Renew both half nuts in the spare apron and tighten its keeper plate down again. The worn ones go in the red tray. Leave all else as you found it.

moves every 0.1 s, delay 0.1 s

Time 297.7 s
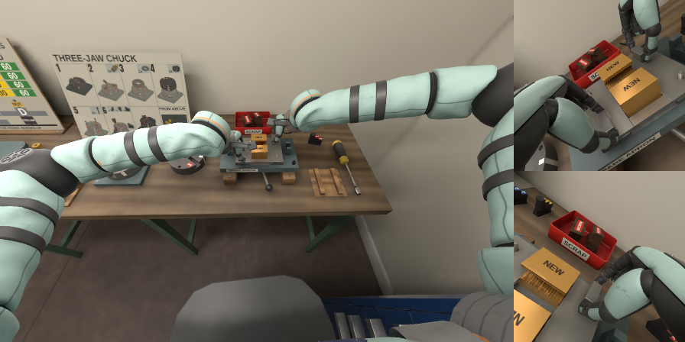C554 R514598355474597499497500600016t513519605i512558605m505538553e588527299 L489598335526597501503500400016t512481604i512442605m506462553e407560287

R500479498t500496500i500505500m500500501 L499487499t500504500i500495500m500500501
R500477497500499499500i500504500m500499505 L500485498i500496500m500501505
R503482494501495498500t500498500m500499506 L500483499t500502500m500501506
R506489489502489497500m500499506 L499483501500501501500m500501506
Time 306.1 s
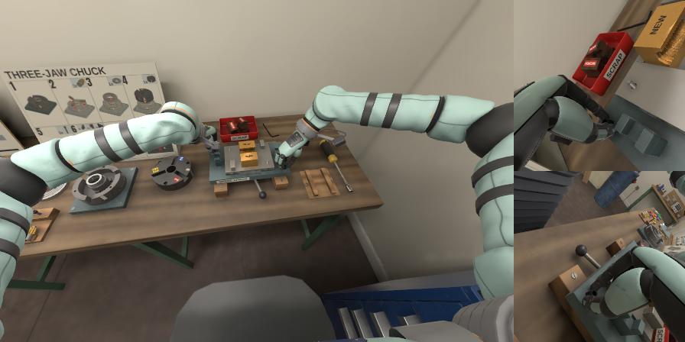C554 R522603328500600500408500460002t513528604i513549606m505537562e597541296 L464603345500600500483500401001t513471605i513451606m506463563e396559282

Rt501502499i501495498 Lt501489496i502511496
Rt501507498i501492497m500500498 Lm500500497
Rt501512496i501491496m500500497 Lm500500497
hold
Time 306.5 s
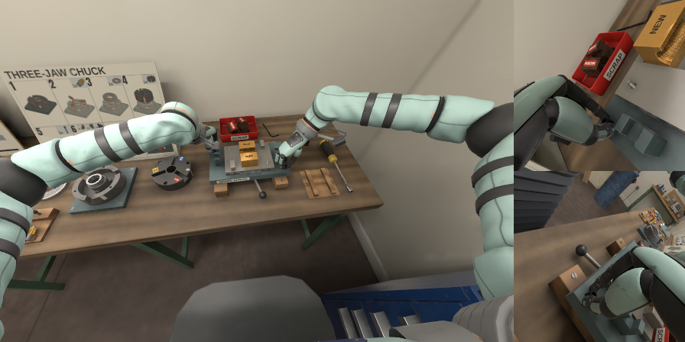C554 R522603328500600499408500460001t513528604i514547605m505537561e597541296 L464603345500600500483500401000t513470604i514452605m506463559e396559281

R500495498i502491497m500500497 L499494499m500500497
R500490498 L499488499
R500485499t501510497i502490496m500500497 L500482498
R499483499 L502480498500499500500m500500498
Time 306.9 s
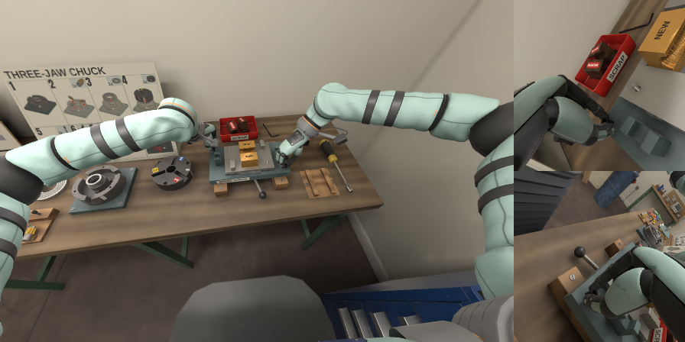C554 R522600328500600500408500460000t513530604i514547606m505537558e597540296 L463600345500600500483500401000t513470604i514452605m506463556e396558281

R496483499500496500500 L505483498500493500500
R493485500500492500500m500500498 L507488499500487500500
R491490501500488500500 L509493499500484500500m500499498
R490496501500485500500 L510497499500483500500
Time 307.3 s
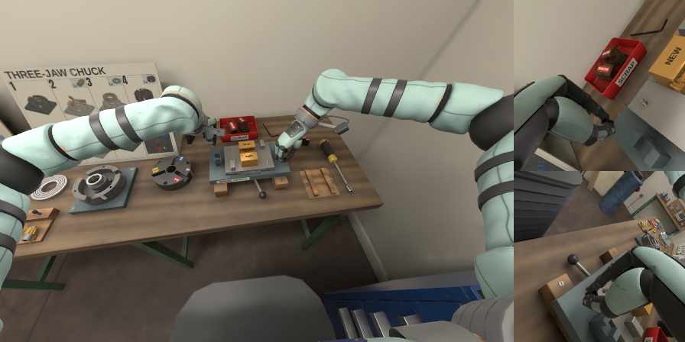C554 R520594329500600500412500452000t513529604i514547605m506537555e595537297 L466594345501600500497500400000t513470604i514452605m506463555e398554284

R489498500500484500500m500500498 L510498498500483500500
R489498500501484500500e479510511 L510498498500483500500
R488498500501484500500e479514510 L511498498500482500500
R488499500500485500500e477514510 L511499498500482500500
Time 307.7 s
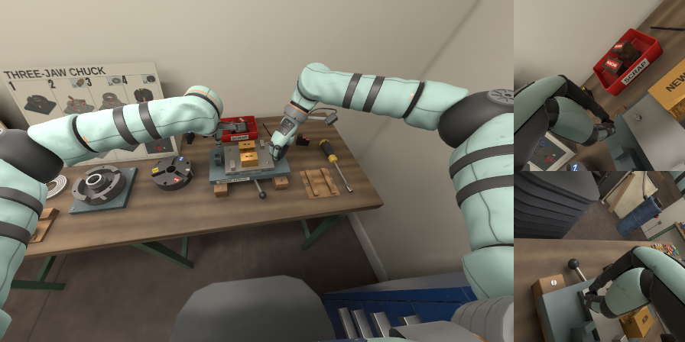C554 R515594329500600500427500432000t513529604i514547605m506537553e587540301 L470594344501600500524500403000t513470604i514452605m506462553e406551289

R489499500500485500500e476509509 L511499498500482501500
R489499500500485500500e475505508 L510498498500482501500
R490499500500486500500e476507507 L509498498500483500500
R491499500501488500500e480510505 L508499498500485500500
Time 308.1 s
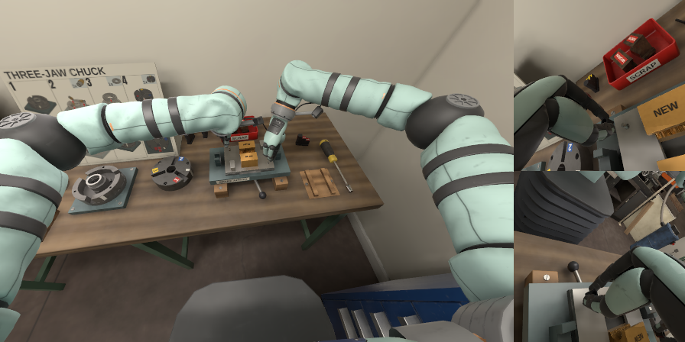C554 R510594330500600499444499417000t513529604i514547605m506537553e578544305 L475594344500600500549500413000t513470604i514452605m506462553e417547293

R494502499501492499500e486509503 L506502498500491500500
R498505499t502510497m500501499 L503505498500496500500
R499503499 L501503498
hold
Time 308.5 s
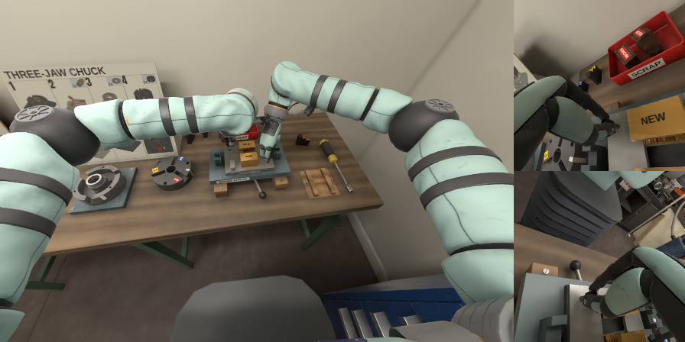C554 R508596330501600500453500412000t513529604i514547605m506537553e572547306 L477596344500600499560500420000t513470604i514452605m506462553e423545295

R500499498
hold
Lt502490497
hold
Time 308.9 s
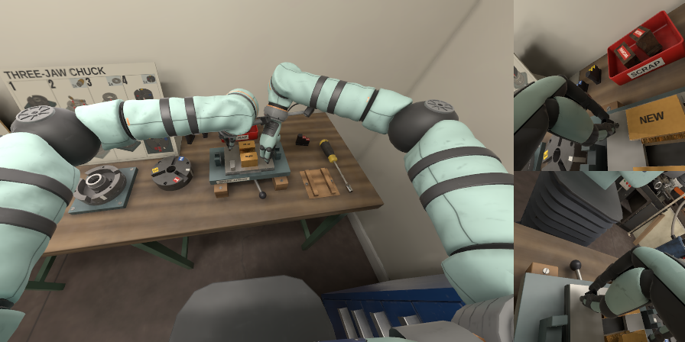C554 R508596330501600500453500412000t513529604i514547605m506538552e572547306 L477596344500600499560500420000t513470604i514452605m506462553e423545295

R500499499500500501500 L500500499
R499501498 L499502499501501500500
R499503498 L499503499
R499503499 L500503499
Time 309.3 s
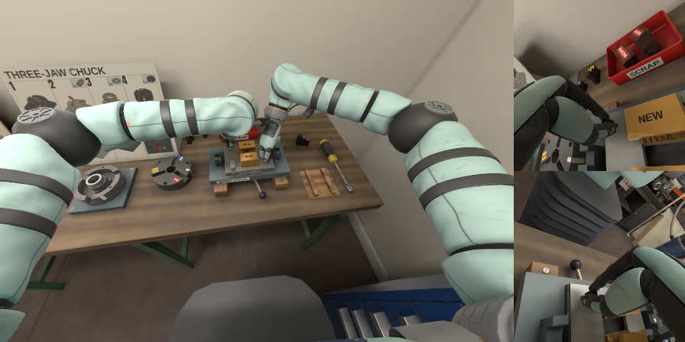C554 R508597330500600500453500412000t513529604i514547605m506538552e572548306 L477597344500600500559500419000t513470604i514452605m506462553e422546295

R500503499 L500503499
R500503498 L500503498
R500501498500512500500 L500502498500511500500
R500500499500533500500 L500500498500532500500
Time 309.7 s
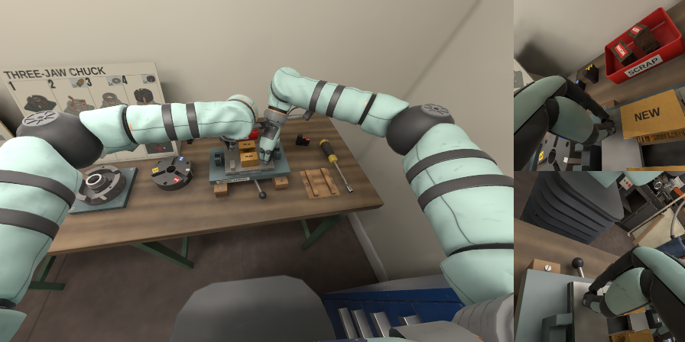C554 R508598330500600500450500413001t514529604i514546605m506538552e572549306 L477598344500600500557500418000t513469604i514452605m506462553e423547295

R500500499500546500500t502511497i501492497 L500500498500547499500
R500499499500551500500e538495486 L500500499500551499500
R500499500500551500500 L500499499501552500500
R501500500500551501500 L500499498501552500500
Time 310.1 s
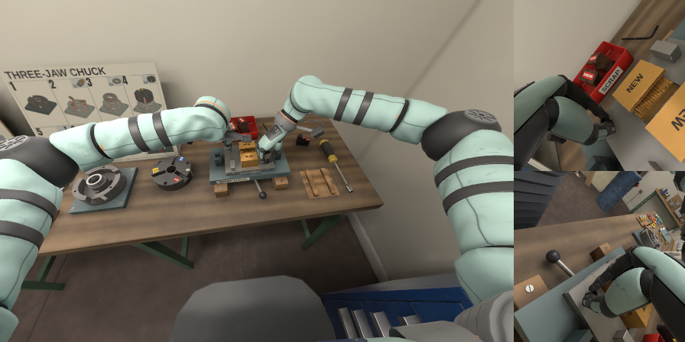C554 R508599330501600500406501465001t513529604i514547605m506538552e587549302 L477599344500600499492499400000t513469604i513451605m506462553e409555290

R501500499500551501500 L500500498500551500500
R501499499500548501500 L500500499500549499500
R501500498500547500500 L500499499500548499500
R500500498500547500500 L500499499500548499500
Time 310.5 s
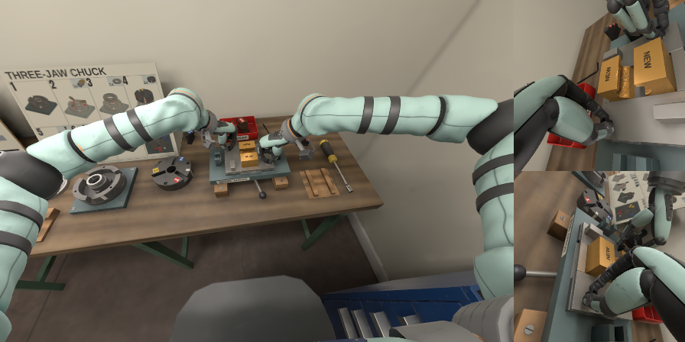C554 R508599331500600500408500539000t514530604i514548605m506538552e596539297 L477599344499600500426499433000t513469604i513451605m506462553e401559285

R500499499500548500500 L500500499500549499500
R500499499500550500500e477494512 L500499499500550500500
R500500499501552500500 L500499498501551500500
R500499499501552499500 L500499498500552499500
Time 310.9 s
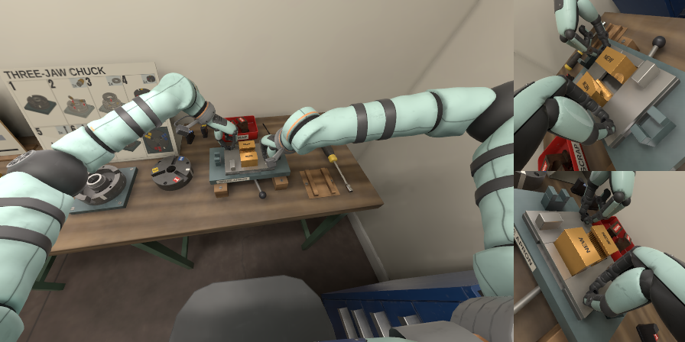C554 R508598330499600499459501591000t513531604i514548605m506538552e591534299 L477598344499600500400499502000t514469604i513451605m506462553e409561288

R500499499500551499500 L500499499500552500500
R500499499500551499500e447480511 L501499499501551500500
R500499498500545498500 L500499498501545500500e570481508
R500499498501526498500 L500499497500526501500
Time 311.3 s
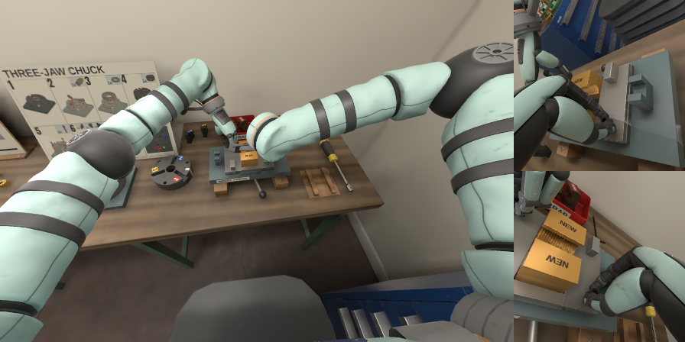C554 R508598330498600499534501594000t514530604i514548605m506538552e573527304 L477598344501600500430501571000t514469604i513451605m506462553e431556295

hold
hold
R500498499499498499500t502508497 L499499497501498501500t499492497
R500498499499494499500t501504499i501495499 L499498497501495500500t500496499i501505499
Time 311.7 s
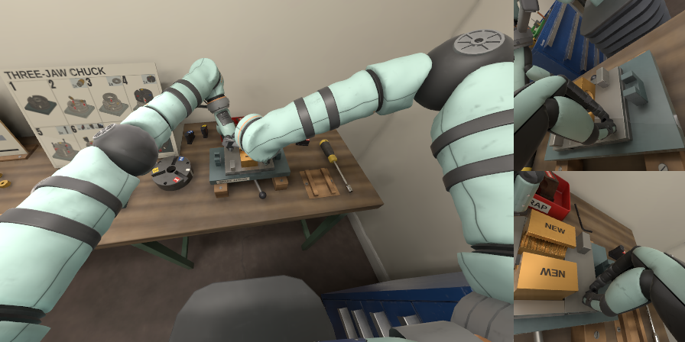C554 R508599330499600500547500588000t514531604i514548605m506538552e565524305 L477599344501600500441500580000t515469604i514452605m506462553e443554296

R500499499500486500500t499500500i500501500 L499498498500486500500t501500500i500499500
R500499499500475500500t500499500i500501500 L499499498500475500500t501501500
R499499498500462500500t500498500i500502500 L499499498500462500500t501502500i500498500
R500499498500452500500t500498500i500502500 L499499498500451500500t500502500i499498500
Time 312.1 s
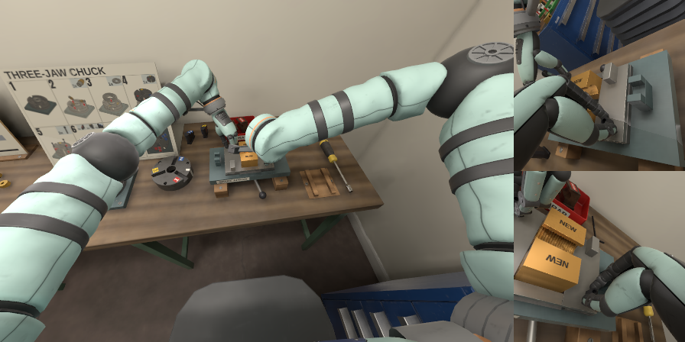C554 R508599330500600499519501598002t514529604i514550606m506538552e572527304 L477599344500600500420499560002t514471604i514450606m506462553e432558295

R501499499500447500500t500496500i500503499 L500498498500446499500t500503500i499496500
R501498499501446501500t500497500 L500498498500446499500
R501498499500448501500i499503500m500499502 L500498499500448499500m500500501
R501499499500450501500t499498500m500499505 L500498499500450498500t499502500m500502503
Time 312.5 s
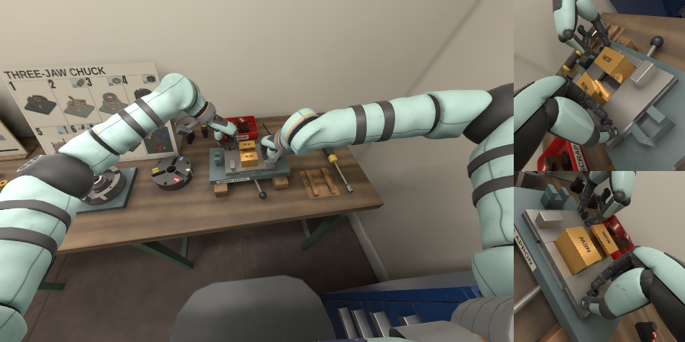C554 R508599330501600499443501582007t514526604i514553605m506538552e591535299 L477599344499600500401499484007t514474604i513447606m506462553e410564288

R500499500500452501500m500500506 L499498499501452498500m500501503
R499498501500453501500m500499506e501516501 L500499499500453499500m500501506
R499498501500452501500t499499500m500500503 L500498499500452499500t499501500
R500499500500448501500m500500502 L500498499500449500500
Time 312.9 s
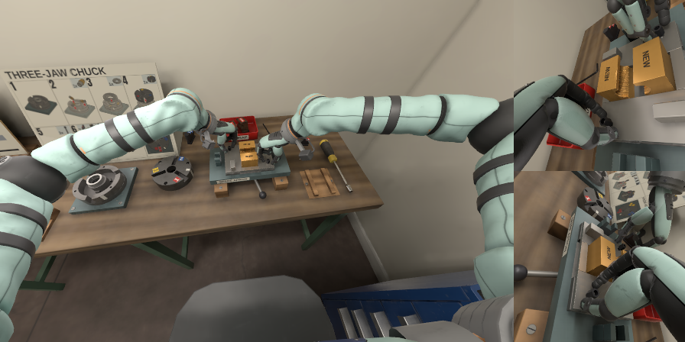C554 R509599331501600499403501523009t513525604i513555606m506537559e596539297 L477599344500600500438500421008t514475604i513446606m506464558e402561285

R500498499500446501500m500500502 L501499499500447500500
R499498498500446501500 L500498499500445500500m499500502
R499499498500446500500 L500498499500445500500
R499498498500446500500m500500502 L500498499500446500500
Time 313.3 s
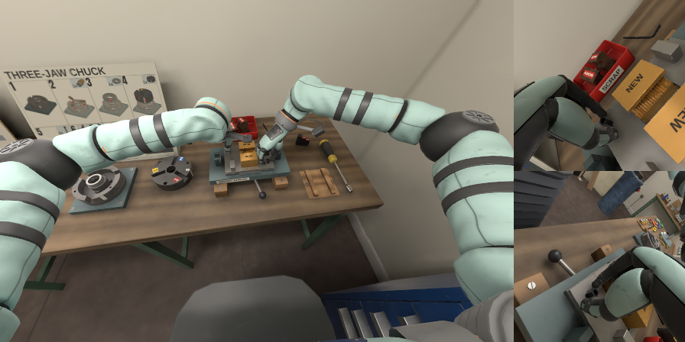C554 R508599330499600500417499445009t513524604i513555606m506536561e586549302 L477599344501600500515500401008t513476604i513446606m505464561e409556289

R499498498501458500500 L500497499500459501500m500500502
R499498499501480499500 L500497499500480501500
L500498498
R500498498
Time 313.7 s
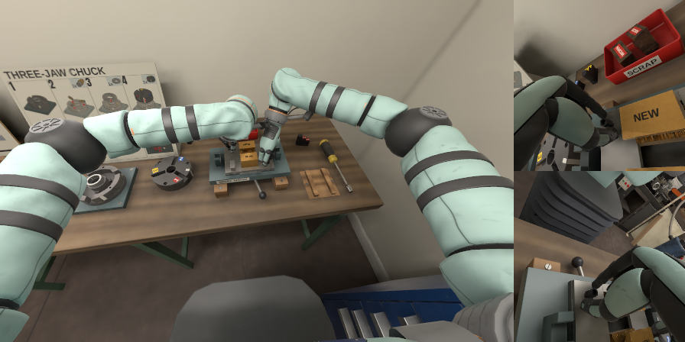C554 R508599330499600499453499412009t513524604i513555606m506536563e572550306 L477599344501600501559500419008t513476604i513446606m505464562e422550294

hold
hold
Rt500502500i500496500 Lt500497500i501504500
Rt500504500i500494500 Lt500495500i501506500
Li501506500
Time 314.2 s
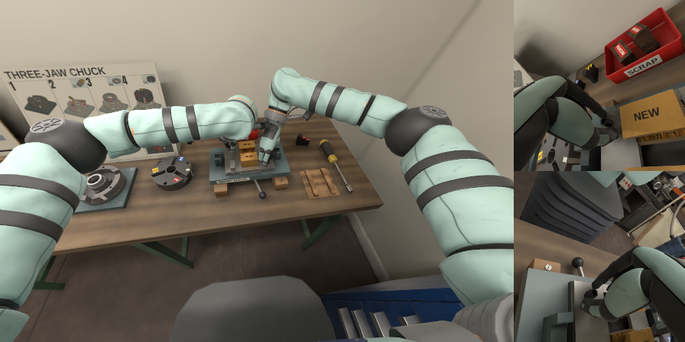C554 R508599330500600500452499412008t513524604i513554606m506536563e572550306 L477599344500600500559500419008t513476604i513446606m505464563e422550294

Rt500504500i501494500 Lt499495500i500506500
Rt500504500i501494500 Lt500496500i500501499
Ri501496500 Lt500496500i500501499
Rt500501500i501496499 Lt500497499i501507498m500500499
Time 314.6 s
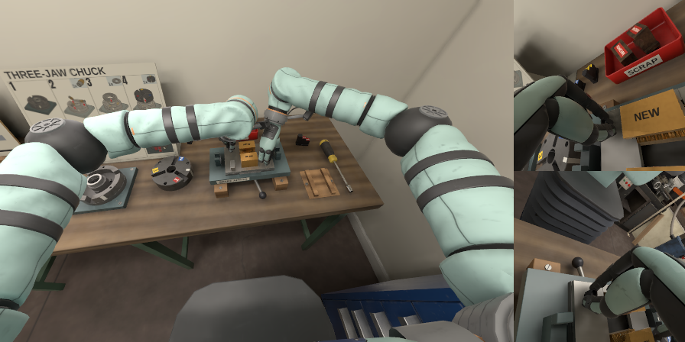C554 R508599330500600500452500412002t513528604i513549606m506536563e572550306 L477599344500600500559500419001t513471605i513451606m505464563e422550294

Rt500505498i501492497m500500499 Lt501493497i502511497m500500498
Rt501509497i502488495m500500497 Lt501490496i503515495m500500497
Rt501510496i502488495 Li502514495m500500497
R501499499500503500500m500500497 L500498498500504500500m500500497
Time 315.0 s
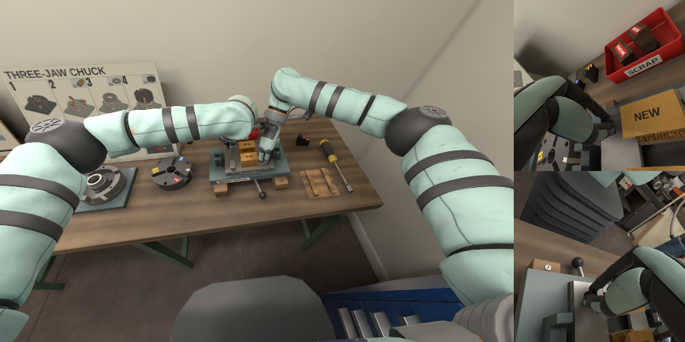C554 R508599330500600500452500412000t513529604i514547606m506536562e572550306 L477599344500600500559500419000t513470604i514452606m505464561e422550294

R501499499500522500500m500500497 L501498498500522500500m500500497
R501499499500542500500t501509497e535500490 L501499498500541500500
R501499498500550500500m500500497 L500499498500549500500m500500497
R501498499500551500500 L500498498501551500500
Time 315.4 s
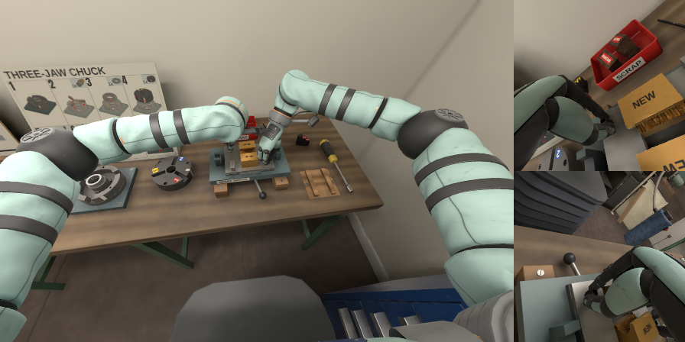C554 R508599330500600499427500432000t512530604i515547606m506536558e580550304 L477599344500600500530499405000t513469604i513452606m505464558e415555292

R501499499500551500500 L500499498501552500500
R501499499501551500500t503509498m500500497 L500498498500552500500m500500498
R501498499501550501500e516473490 L500498498500550499500
R501498498500548501500 L500498499501548499500
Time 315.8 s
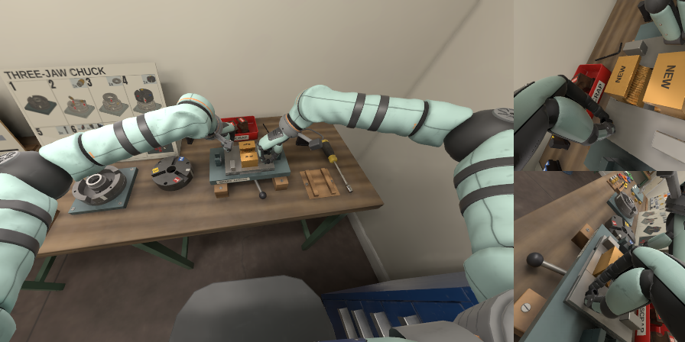C554 R508599330501600500400501503000t512530604i515548606m506536556e595544298 L477599344499600499454499411000t513469604i513451606m505464555e403560285

R501499497500547500500 L499498499501547499500m500499498
R501499498500548500500t503508497m500501499 L500498499500548499500
R500498498500550501500 L500499499500549500500
R500499498501551501500 L500498498500550500500
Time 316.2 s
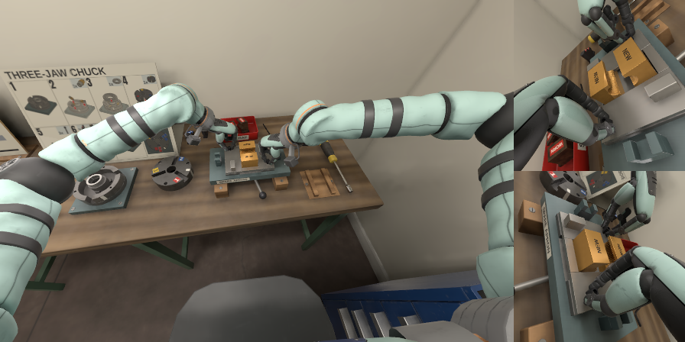C554 R509599330501600499428501569000t513531604i515548606m506537553e595535297 L477599344500600500407500465000t513469604i513452606m505463553e405563286

R500499498501551500500 L500498498500551500500
R500498498500551499500 L500498498500551500500
R499498498500551499500e449482514 L500498498501551500500
R499498498501551499500 L500498498501550501500
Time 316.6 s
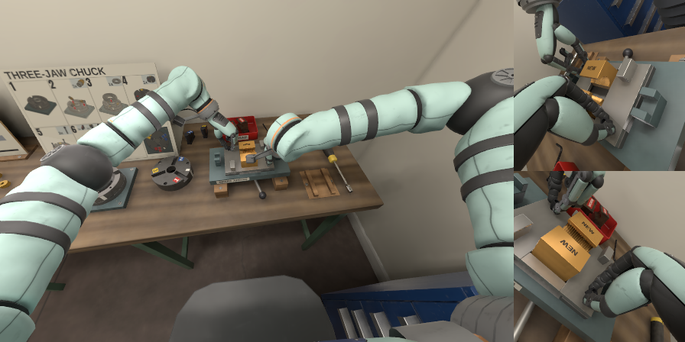C554 R509599330499600499498501600000t514530604i515548606m506538553e581532303 L477599344501600500409501541000t513470604i513452606m505462553e422561293

R499498498501536499500 L500498498501536501500e560479506
R499497498501515499500 L500498498501515501500
hold
L499498497
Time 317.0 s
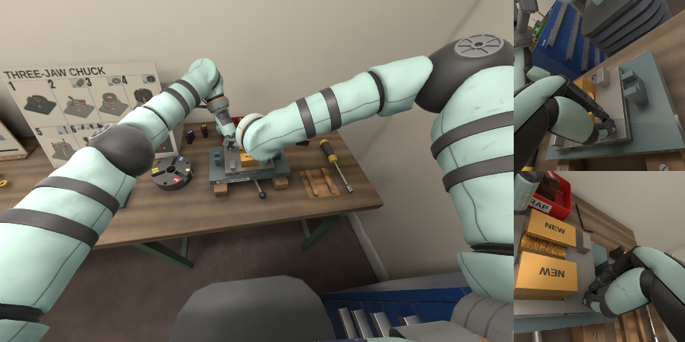C554 R508599330499600500547500588000t513530604i515547606m506538553e566525305 L477599344502600500441501581000t514470604i513452606m505462553e442554296

hold
hold
R500498498500498500500i501490496 L499498498500498501500t499491497i502511496
R499498498500495500500t501504499i500495499 L499498498500494501500t500496499i501505499
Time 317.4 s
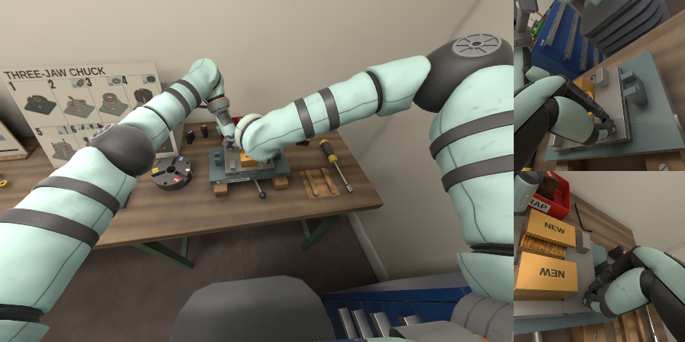C554 R508599330500600500548500588000t514530604i515547606m506537553e565525305 L477599344501600500441500581000t514470604i513452606m505462553e442554296

R499498498500486500500t500499500i500501500 L499498497500485500500t500501500i500500499
R499498499500475500500 L499498497500475500500i500499500
R500499499500462500500t500498500i501501499 L499498498500462500500t500502500i499498500
R500499498500452500500t500497500i500501499 L499499498500451500500t501502500i500498500
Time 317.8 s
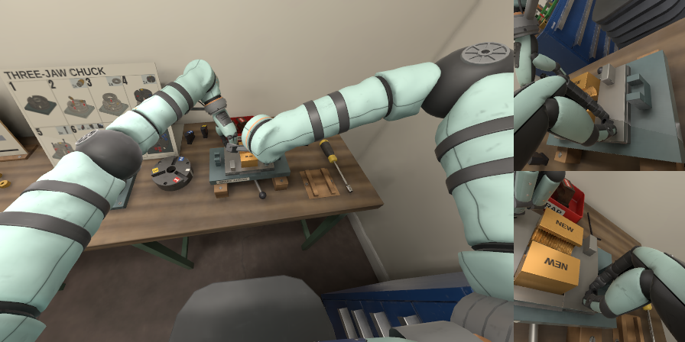C554 R508599330500600500527500596002t514529604i514550606m506537553e572528304 L477599344499600500425499566002t513472604i513451606m505462553e432557295

R501499498500447500500t500496500i500503500 L500499498500447499500t501504500i500497500
R501499499500446501500 L500498499500446499500t500504500i500494499m500501504
R501499499500447501500t500499500i500503500 L499498499500447499500t499502500i499495499m500501503
R501499499500448501500i500503500m500500502 L500499499501448499500t499501500i500497500m500501507
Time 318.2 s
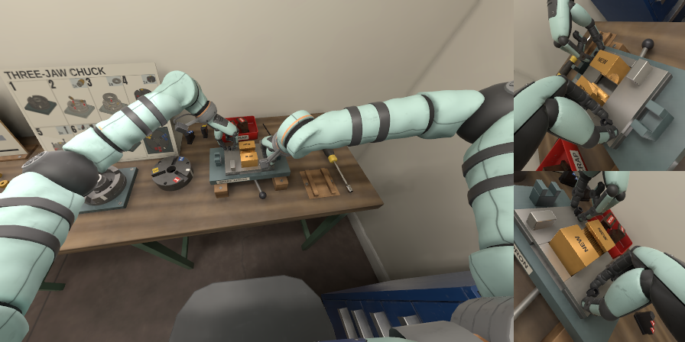C554 R508599330501600499452501588007t513525604i514552606m506537553e591536299 L477599344498600500400498494007t514475604i513448606m505463553e410563288

R500498500500450501500i499502499m500499505 L500499498501450499500
R500498501500453501500i499501500m500499506e501516501 L500498498500453499500i500501500
R500498501500452501500t500499501i499500500m500499506 L500498499500452499500m500499503
R500499500500448501500t499499500i499500500m500500504 L501498500500448500500m500500502
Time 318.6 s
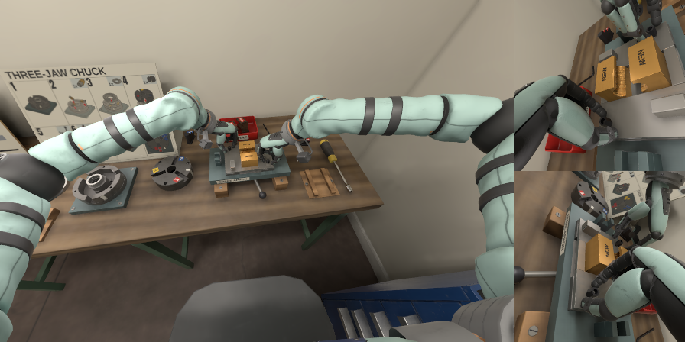C554 R509599331501600500405501530008t514525604i514555605m506537557e597540297 L477599344499600500433499426009t513476604i513444606m505464560e401559285

R499498498500446501500t499499500 L501498499500446500500m500500502
R499498498500446500500m499500502 L500498499501446500500
R499498498500446500500 L499498499501446500500
R499498498500446500500 L499498499500446500500
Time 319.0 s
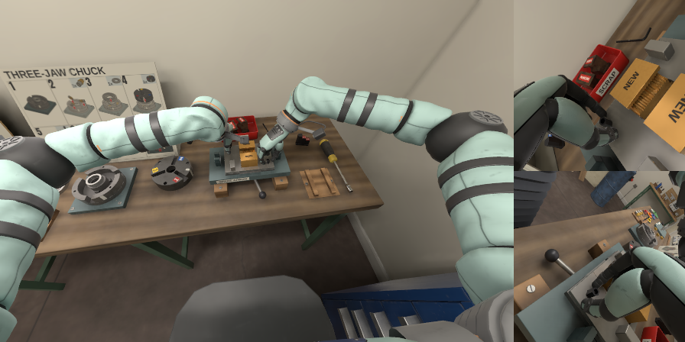C554 R509599330500600500412500452009t513524604i513555605m506536561e586549302 L477599344500600500507500400008t513476604i513445605m505464562e409554290

R499499498501460499500 L500498499500460501500
R499498499501482499500 L500498499500482501500
L500497498
R500498498
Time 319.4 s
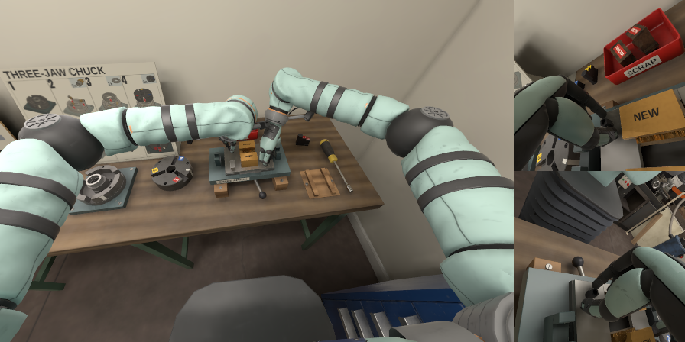C554 R508599330499600500452499412009t513524604i513555605m505536562e572550306 L477599344501600500559500419008t513476604i513445605m505464562e422548294

hold
L500499499
Rt500502500i500497500 Lt499497500i500503500
Rt500504500i500496500 Lt499495500i500504500
Ri500495500 Li500504500
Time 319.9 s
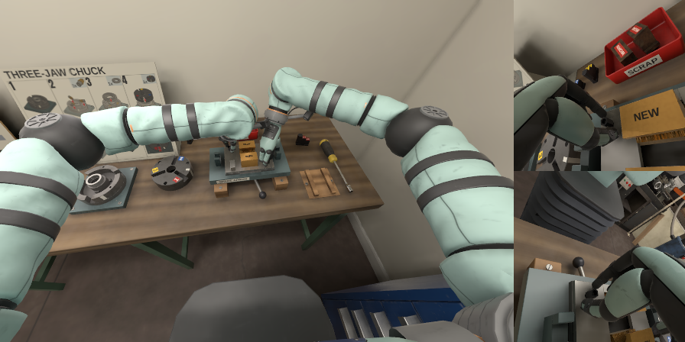C554 R508599330500600500453500412008t513524604i513554605m505536562e572550306 L477599344500600500559500420008t513475604i513446605m505464562e423548295

Rt500504500i500495500 Lt500495500i500505500
Rt500503500i501495500 Lt500495500i500505500
Rt500503500i501495500 Li500505500
Rt500501500i500499499 Lt500498499i500503499
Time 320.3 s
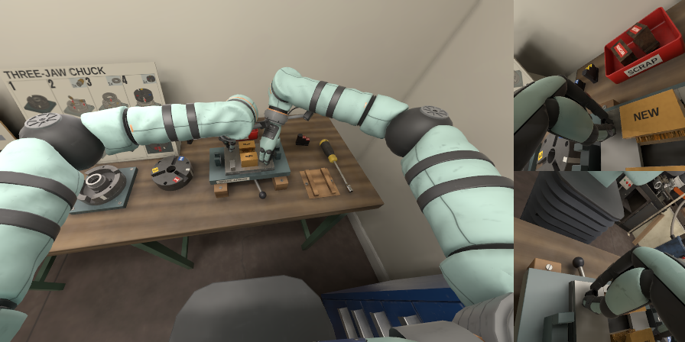C554 R508598330500600500453500412002t513528604i513549606m505536562e572550306 L477598344500600500559500419001t513470605i513450606m505464562e423548295

Rt500503499i500495498 Lt501494497i501507497m500500498
Rt501507498i501491497m500500498 Lt501490496i502511496m500500497
Rt501510497i502489496 Lt501489496
R500499499500505500500i502489496m501500497 L500498498500505500500i502510496m500500497
R500499499500524500500t501510497i502489496m501500497 L500499498500524500500m500500497
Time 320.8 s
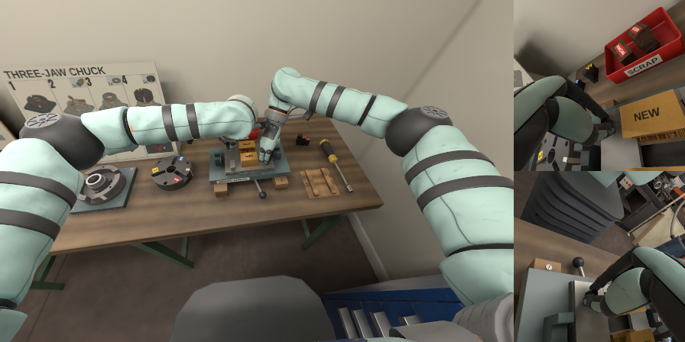C554 R508598330500600500453500412000t513530604i513548605m505536561e572550306 L477599344500600500559500420000t513470604i513451605m505464560e423548295

R500499499500543500500e535499490 L500499498500542500500
R501499499500550500500m500500497 L500499498500549500500m500500497
R501499499500551500500 L500499498500551500500
R501499499500552500500 L500499499500552500500
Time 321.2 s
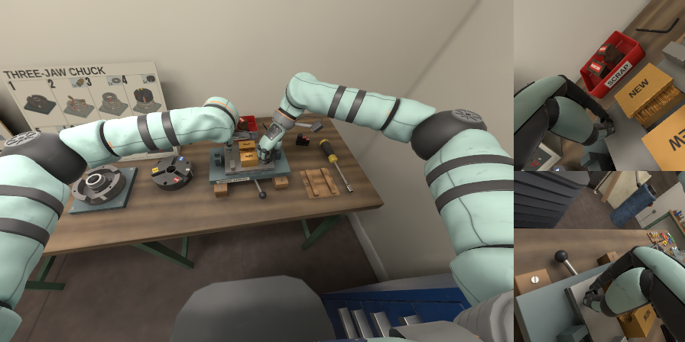C554 R508599330501600500414501449000t513530604i514548605m506536558e586549302 L477599344500600499510499400000t513469604i514451605m506464557e411555290

R501499499500552501500m500500497 L500498499500551499500t501492497m500500498
R501499499501550501500 L500498499500550499500
R501499498501549500500 L500499499500549499500
R501499498500548501500 L500498499500548499500i501512496m500499498
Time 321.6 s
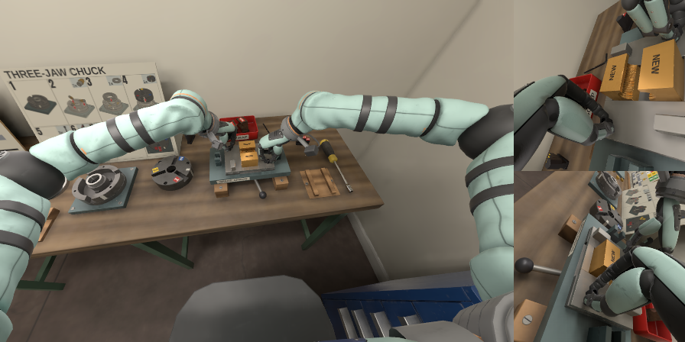C554 R509599331501600500403501525000t513530604i514548605m506537555e597541297 L477599344499600500437499423000t512468604i514450605m506463554e402559285

R500499498500549501500m500501499 L501498499500549499500
R500499498500550501500 L501498499500550500500
R500499499501551500500 L501498498500551500500
R500499499501552500500 L501498498500551500500
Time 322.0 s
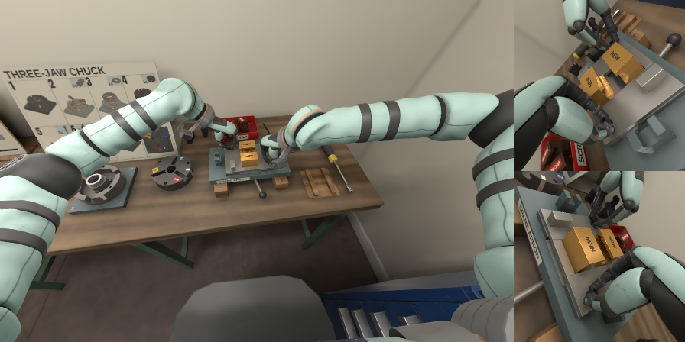C554 R508599330500600499446501584000t512531604i514548606m506537553e593536298 L477599344500600500401500487000t513469604i513451605m506462553e408562287

R500499498501552500500e455482515 L500498498500551500500
R500499498500551499500 L500498498500551500500
R500498498500549499500 L501498498501549501500
R500498498501532499500 L501498497501531501500
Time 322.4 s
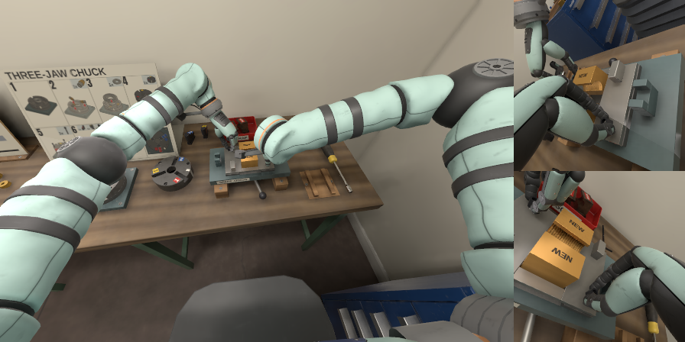C554 R508599331499600499521501598000t513530604i514548605m506537553e574530304 L477599344501600499421501561000t512469604i513452605m506462553e430558295

R500498498501512499500 L500498497501511501500
hold
hold
hold
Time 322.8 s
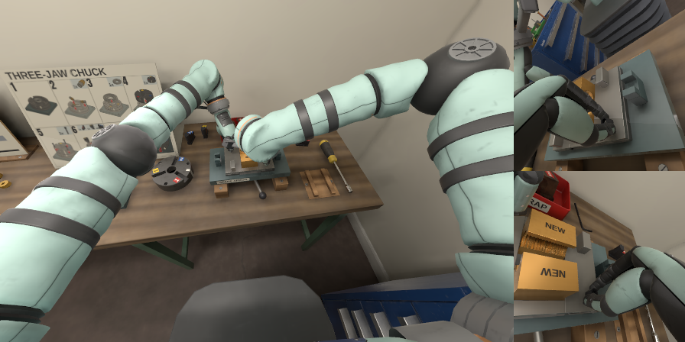C554 R508599330500600500548500588000t513530604i514548605m506537553e566526305 L478599344501600500441501581000t513470604i513452605m506462553e442554296

L499498497500500501500
R500498499500499500500t501505498i501494498 L499498497500499501500t500494498i501505498
R500499499500497500500t500501500i500499500 L500498497500497501500t500499500i500501500
R500499498500492499500t500499500i500501500 L500498497500492500500t500501500i500499500
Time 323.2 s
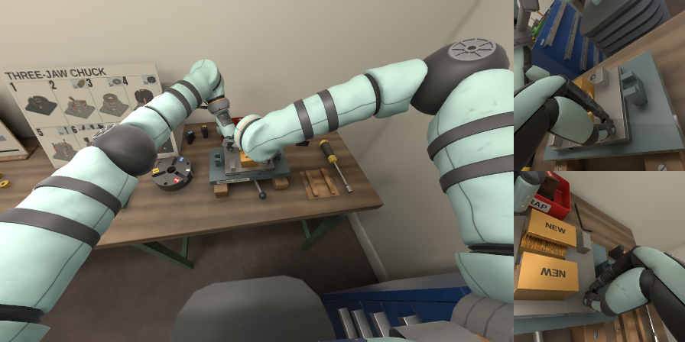C554 R508599331500600500547500588000t513530604i514548605m506537553e566526305 L477599344500600500440500580000t513470604i513452605m506462553e442554296

R500498498500482499500t500499500i500502500 L500498497500482500500t500502500i500499500e474515498
R500499499500470500500t500498500i500502500 L499499498500470500500t500502500i500498500
R500499499500457501500t500497500i500502500 L499499498500457500500t500502500i499497500
R501498498500449501500t500496500i499504500m500499502 L500498498500449500500t500502500i499497500
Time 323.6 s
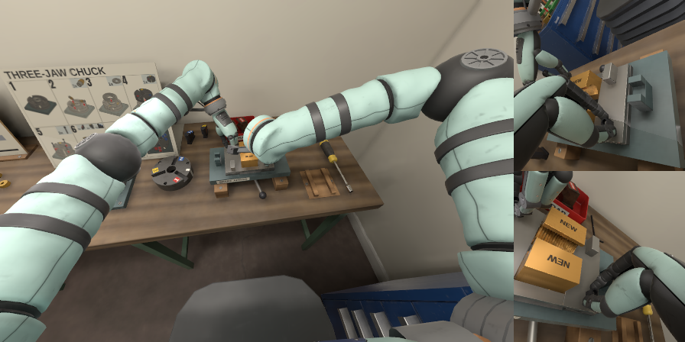C554 R508599330501600500521500598003t513528604i514551606m506537553e574530304 L477599344499600500420500561003t513472604i513450605m506462553e431559295

R501498498500447500500m500500504 L500498498501446499500
R501499499500447500500m500498505 L499498499501447499500t500502500i500498500m500500502
R500499499499447500500m500500506 L499499499500448499500i500498500m500501506
R500499499499448501500m500500504 L500499499500449499500m500501505
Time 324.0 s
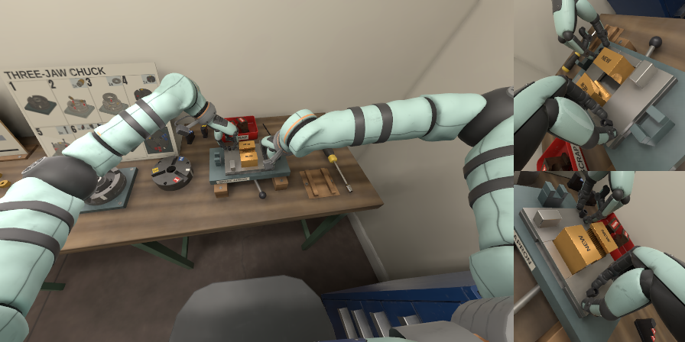C554 R508599330501600500445501584008t513525604i513554606m506537556e593538298 L477599344499600500401499485007t513474604i513447605m506462553e409565287

R500499501500450501500m500501504 L500499499500450499500t500501500m500502505
R500498502500451501500e498522503 L500499499500451499500m500501503
R499498500499449501500 L500498499500449500500m500501503
R500499499499447501500 L500498499500447500500
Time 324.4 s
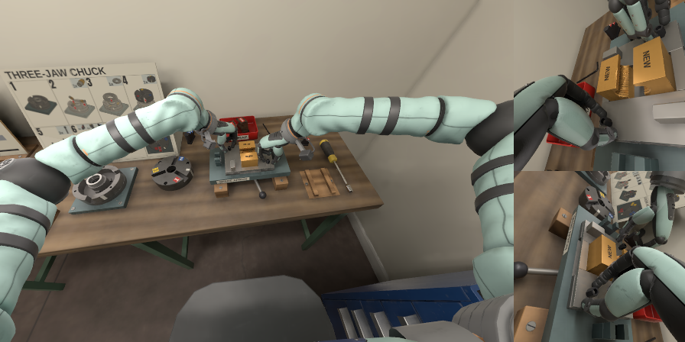C554 R509599331502600500402502521008t513525604i513555606m506537561e596542297 L477599344500600499439499420007t513475604i513446605m506465559e402562285

R499498498500446501500 L501498499501446500500
R499498498500446501500 L500498499501446501500m500499501
R499498498500446500500 L499498499500446501500
R499498498500451500500 L500498499500451501500e540477515
